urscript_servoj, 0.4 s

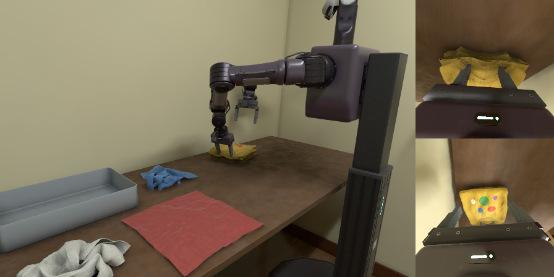R joints 100 22 -111 65 -72 26 31, 596 -122 986, -5 21 -98, -97 -24 0, 110. L joints 86 36 -115 84 -42 9 64, 541 112 847, 9 -37 -93, 97 24 0, 62. Torso joints 773. Base. Camera -360 1147 1271, 68 -69 -25, -70 -71 2
servoj([1.7399, 0.3839, -1.9298, 1.1293, -1.2538, 0.4506, 0.5425]) # right
rq_move(1) # right
servoj([1.4939, 0.6306, -2.0041, 1.4746, -0.7378, 0.1564, 1.1189]) # left
rq_move(110) # left
set_torso([0.773])
set_base([0.000, 0.000, 0.0000])

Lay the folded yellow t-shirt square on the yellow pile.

servoj([1.7401, 0.3844, -1.9295, 1.1303, -1.2537, 0.4502, 0.5429]) # right
servoj([1.5364, 0.6586, -1.9835, 1.5237, -0.7846, 0.1579, 1.1365]) # left
rq_move(96) # left
set_base([0.000, 0.000, -0.0003])
